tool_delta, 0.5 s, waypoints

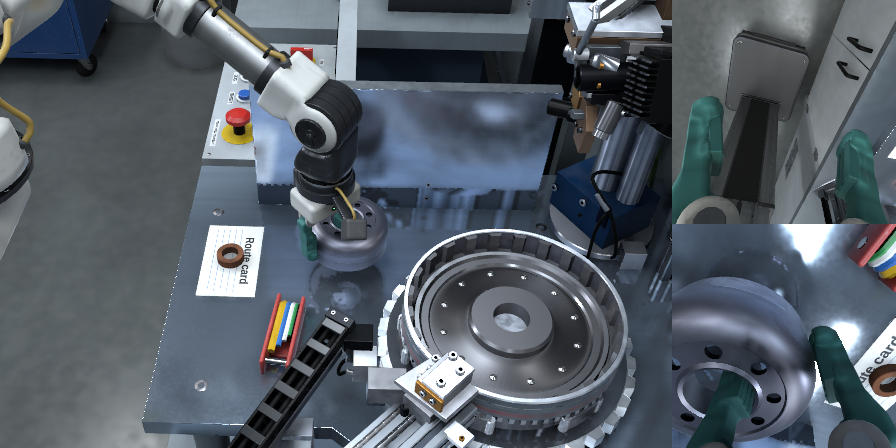R -8 718 690, -1 100 0, -79 0 -62, 33. L -493 511 872, 0 100 0, 100 0 -3, 72. Camera 785, 1 71 71, 100 -1 0

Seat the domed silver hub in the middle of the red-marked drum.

R569484422501501500488 L500499500500500500500
